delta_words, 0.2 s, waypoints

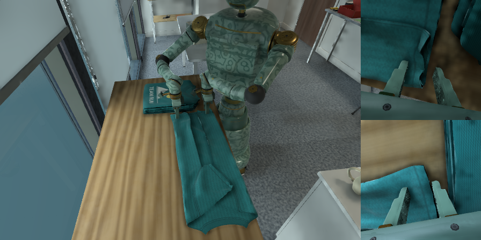R -54 797 919, 1 100 -10, -12 10 99, 37. L 126 797 955, 1 99 -10, -11 10 99, 42. Base. Camera 1617, -3 68 74, 100 4 0

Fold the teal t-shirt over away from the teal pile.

R down 2 L right 1 down 1 tipaway 0 B500500500
